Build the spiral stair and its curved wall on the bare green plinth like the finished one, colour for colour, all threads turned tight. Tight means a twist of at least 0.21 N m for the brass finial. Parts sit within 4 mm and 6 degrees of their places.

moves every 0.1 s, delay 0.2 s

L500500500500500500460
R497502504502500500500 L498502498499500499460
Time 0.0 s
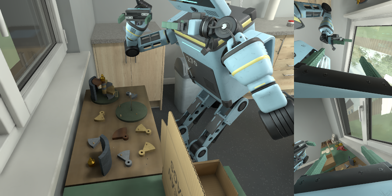C534 R485545465478506403403503522110e477606556 L525542440427506568431489428110e597588352

R492505511506500499500 L495506494497501497460
R485508521510499498500 L489512488494501493460
R478511529514499497500 L484519482491502490460
R475514535517499496500 L481523479488503488467
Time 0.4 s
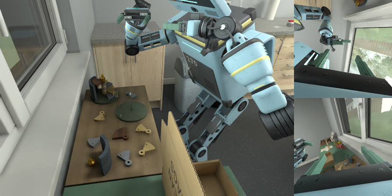C534 R482547469479515403402502522110e476604561 L523545437428514569430489429067e596588352

R474515537519499496500 L480526476487503487500
R474514537519499497500 L480525475487503487500
R475514536518499497500 L480525474486503487500
R479512530515499497500 L480525474486503488500
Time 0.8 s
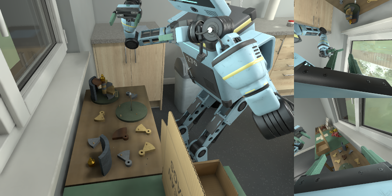C534 R470553485481541411402501521110e477597574 L514555427437539567425490435034e590588353

R485508521511499498500 L480525474486503488500
R491505512507500499500 L480525473485503488500
R495503506 L480525473485503489500
R498501502501500500500 L480524473485503489500
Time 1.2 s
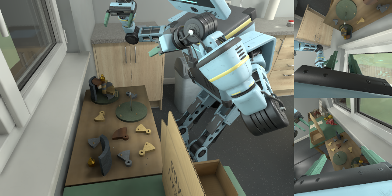C534 R463557495484556419402500520110e478592579 L506566415450563559420492441034e581585355

L480524473485503489500
R500500500 L481524473484503489500
L481524472484503490500
L480523473484503490500e483484508
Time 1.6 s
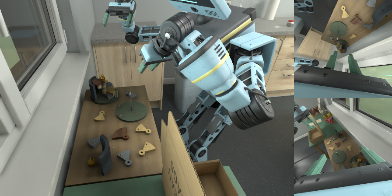C534 R463557495484557420402500520110e478592579 L497577403465582545415493447034e572582358

L480523473484503490500e487476507
L482522475484503491500e487477508
L484521478483504492500e485482510
L485522483483504492500e485483511
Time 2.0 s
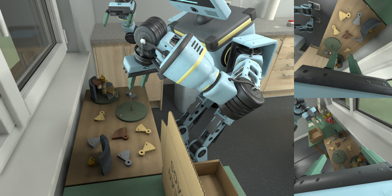C534 R463557495484557420402500520110e478592579 L489587391481595526412495453034e565573362

L487521487483504492500e485485512
L488520489483504493500e484487513
L489520490483504493500e483491514
L489521490483504493500e482489515
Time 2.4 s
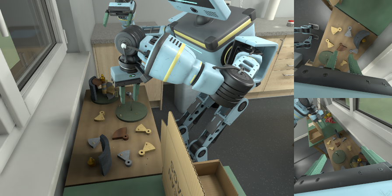C534 R463557495484557420402500520110e478592579 L483597385494600501408495461034e557567367

L488521490483504493500e482490516
L487518490483504494500e481495518
L488519490483504494500e481500518
L488520490483505494500
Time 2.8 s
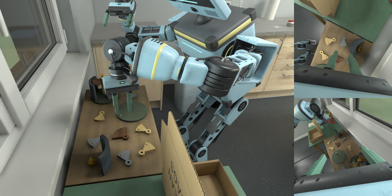C534 R463557495484557420402500520110e478592579 L478605380505597476406497467034e549564374

L487519490483505494500
L487519490482505495500
L487518490482505495500
L487518491482504495500
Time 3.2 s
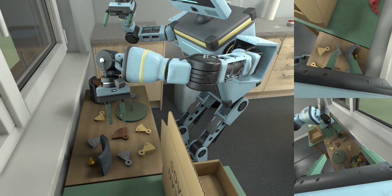C534 R463557495484557420402500520110e478592580 L473614376511587451403498475034e541566383

L487518491482505496500
L487517491483505497500
L488516491484504497500
L490513494487504497500
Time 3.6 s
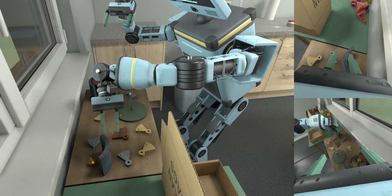C534 R463557495484557420402500520110e478592580 L467622371513570429402499482034e534572392

L493508496491503498500
L496503498495502500500
L499502499497501500500
hold
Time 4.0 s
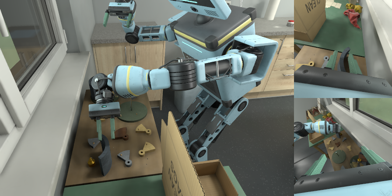C534 R463557495484557420402500520110e478592580 L464625369511558419401500486034e531576397

L500501500
hold
hold
L500505496
L500510492
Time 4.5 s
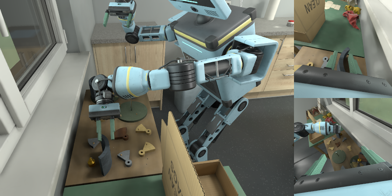C534 R463557495484557420402500520110e478592580 L464626369511557419401500486034e531576397

L500515491
L500517491501499500500
L500518495
L500517499
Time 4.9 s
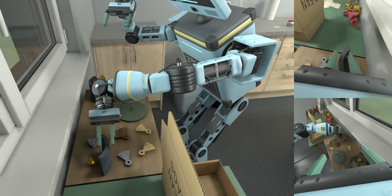C534 R463557495484557420402500520110e478592580 L464633365512558419401500485034e531580397

L500513500
L500508500
L500504500
hold
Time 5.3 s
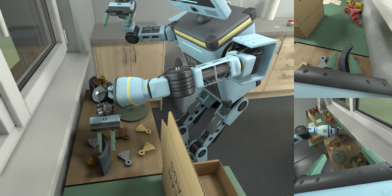C534 R463557495484557420402500520110e478592580 L464637365512558419401500485034e530584398

L500500500
L500500500500500500466
hold
L500500500
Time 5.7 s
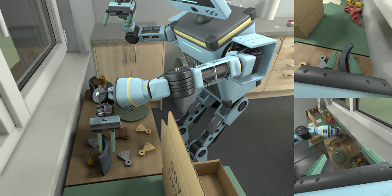C534 R463557495484557420402500520110e478592580 L464638365512558419401500485026e530584398

hold
L500499500
L500494500
L500488501500501500500e500489497
L499484503500503500500e502485494
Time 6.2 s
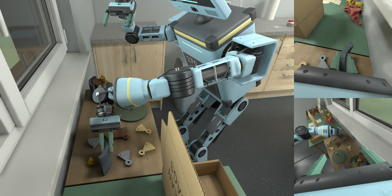C534 R463557495484557420402500520110e478592580 L464638365512558419401500485018e531584398

L498483505500506500500e506485489
L497488509500511500500e507484486
L497494512500516500500
L497498515500518500500
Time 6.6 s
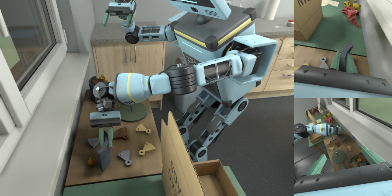C534 R463557495484557420402500520110e478592579 L463631367504558419400500496018e532577394

L496499516500518500500
L496500517500519500500
L496499517500519500500
L496500517500519500500
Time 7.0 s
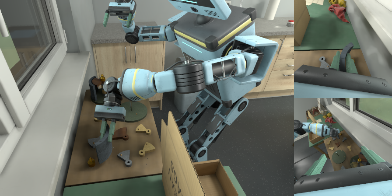C534 R463557495484557420402500520110e478592579 L461630374481557420403500524018e537572387

L496500517501519500500
L496500517501519500500
L497500517500518500500e509493490
L497500518500518500500e509492491
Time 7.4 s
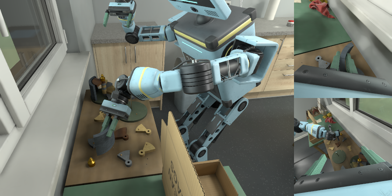C534 R463557495484557420402500520110e478592579 L460630381461558428412500547018e542569381

L497499519500519500500e510493490
L497500519500519500500e510495490
L497500518500519500500e510497490
L497499518501519500500e511495490
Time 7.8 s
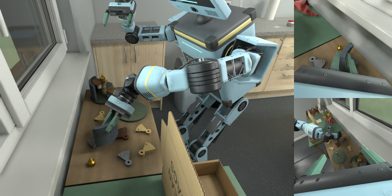C534 R463558495484557420402500520110e478592579 L458630389443558442429500570018e546567377

Re500501498 L498500518501518500500
L499499511500511501500
L500501504
L500499500500500500500
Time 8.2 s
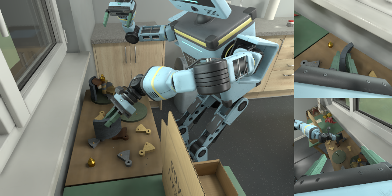C534 R463558495484557420402500520110e478593579 L457630397429558459450500587018e549566374

hold
L500500501500501500500
L499500507500508500500
L499500515500515500500
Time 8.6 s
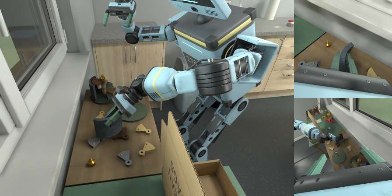C534 R463557495484557420402500520110e478593579 L457630397428557461452500588018e550566374

L499500519500518500500
R500500500 L499500520500519500500
L499499520500519500500
L499499520500519500500
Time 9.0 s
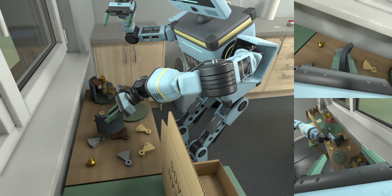C534 R463557495484557420402500520110e478593579 L456630404421557479475500597018e553565371

L499499519500519500500
L500500519501519500500
L500500519501519500500
L501500519500519500500
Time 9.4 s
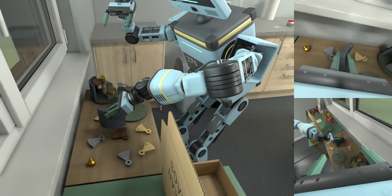C534 R463557495484557420402500520110e478593579 L456630413418557503504500600018e555564369

L501499520500519500500
L501500520500519500500
L501500520500519500500
L502499519500519500500
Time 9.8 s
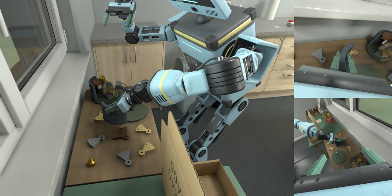C534 R463557495484557420402500520110e478593579 L456630422423557526532500595018e555561370

L502499519500519499500
L502500519500519499500
L502500519500519500500
L503500518501519500500
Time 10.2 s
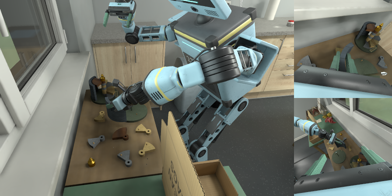C534 R463557495484557420402500520110e478593579 L456630430434558548558500581018e550555376

L503500518501519500500
L503499518500519500500
L503500518500518500500e489507510
L503500518500518500500e491515505
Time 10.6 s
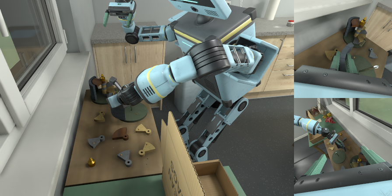C534 R463557495484557420402500520110e478593579 L458630438450558565579500561018e545554382

L504500518500519500500e490517506
L504499517501519500500e488518508
Re500499500 L503498517501518500500e488519509
L503500515500517500500e489520510
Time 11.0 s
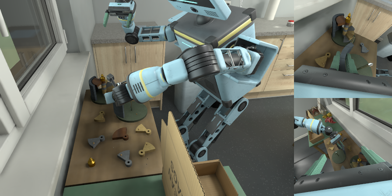C534 R463557495484557420402500520110e478593579 L459630446471557576593500536018e540561385

L502500511500513500500
L501499506500507500500
L501501504500504500500
hold
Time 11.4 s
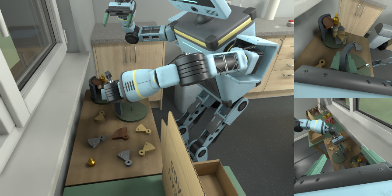C534 R463558495484557420402500520110e478592579 L460630451486558581598499518018e536567389

hold
L500499500
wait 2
L502501501500500501500
L505503501
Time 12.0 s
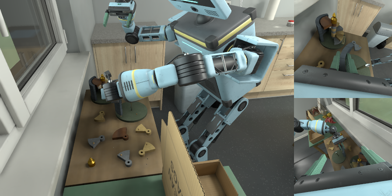C534 R463557495484557420402500520110e478592579 L460630452487558581599500516018e536567390

L505504501500499501500
L503505501500499502500
L502506501
L500506500
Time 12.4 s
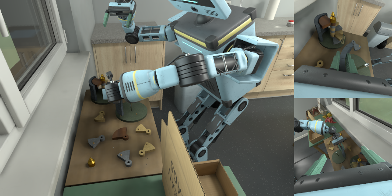C534 R463557495484557420402500520110e478592579 L462631452485557581599501517018e537568388

L500505500
L500505500
L500504500
L500503500
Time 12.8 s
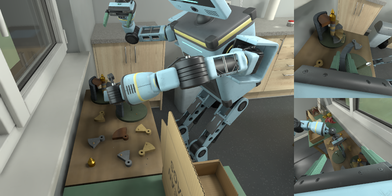C534 R463557495484557420402500520110e478592579 L462634452485557581599502517018e537569388

L500502500
hold
hold
L500502500500500500510
hold
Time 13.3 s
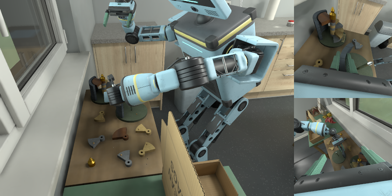C534 R463557495484557420402500520110e478592579 L462635452485557580599502517018e537570388

hold
hold
L501497500
L501494500
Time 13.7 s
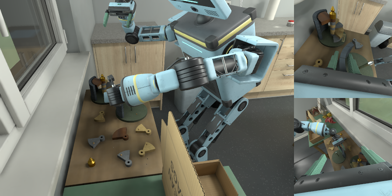C534 R463557495484557420402500520110e478593579 L462635452485557580599502517028e537570388

L500488499
L500481498
L501478501500498500500
L504481507500495500500
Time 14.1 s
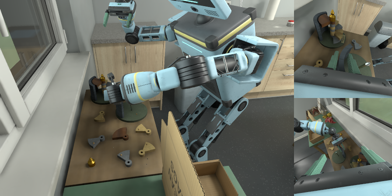C534 R463557495484557420402500520110e478592579 L462629452485557580598502517028e538567387

L506486517500491500515
L508492527500487499500
L510498532500484499500
L512502535500483500500
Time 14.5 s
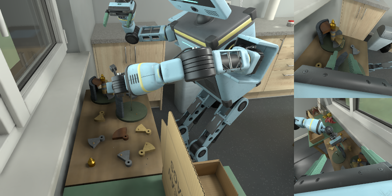C534 R463557495484557420402500520110e478593579 L465624461473558577595501533043e541559386

L512508534500482500500
L511515533500483500500
L511523532500484500500
L511529531500484500500
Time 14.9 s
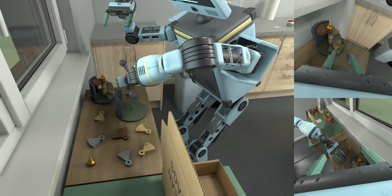C534 R463557495484557420402500520110e478593579 L470629476454558567583501556043e539554390

L510530529501485500500e483524518
L509528526501486500500e484529518
L507523521500489500500e487524517
L505515514500493500500e491517514
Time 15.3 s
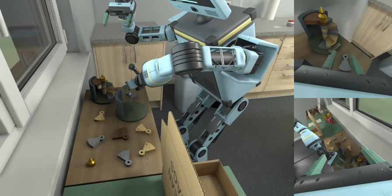C534 R463558495484557420402500520110e478593579 L474640487442557558570500571043e532564398

L503508508500496500500e495509509
L501504503500498500500e498504504
L500501501500499500500e499503502
hold
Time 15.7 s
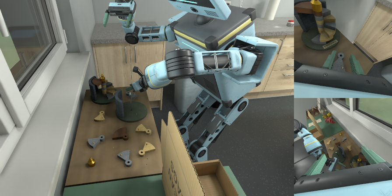C534 R463557495484557420402500520110e478592579 L475644491438557553565500576043e529568402

hold
hold
hold
L497504502
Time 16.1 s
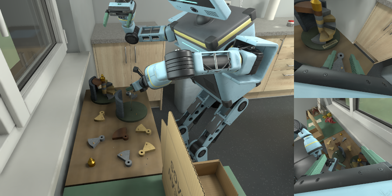C534 R463557495484557420402500520110e478593579 L475645491438558553565500576043e529569402

L494508505
L491513507500499500500
L490517508
L493518506
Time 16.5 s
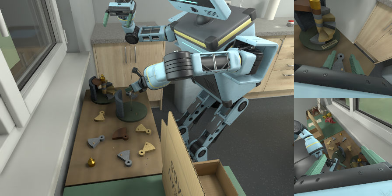C534 R463557495484557420402500520110e478593579 L473648493437558552564500577043e528572404

L496516503
L498511501
L500507500
hold
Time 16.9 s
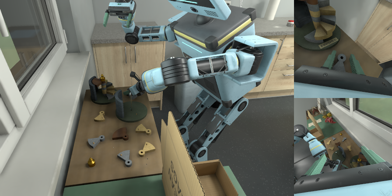C534 R463557495484557420402500520110e478593579 L471655495437558552564500577043e527579407

hold
L500500500
L500500500500500500460
L500500500500500500460
L500500500500500500460
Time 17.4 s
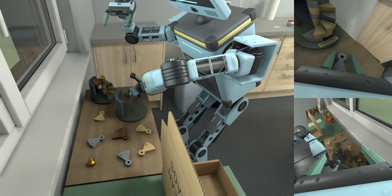C534 R463557495484557420402500520110e478593579 L471656495437558552564500577043e527579407

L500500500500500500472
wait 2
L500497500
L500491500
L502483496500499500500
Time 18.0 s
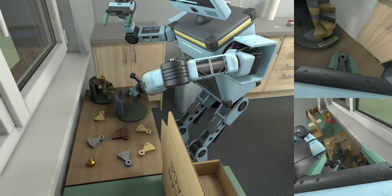C534 R463557495484557420402500520110e478593579 L471656495437558552564500577025e527579407

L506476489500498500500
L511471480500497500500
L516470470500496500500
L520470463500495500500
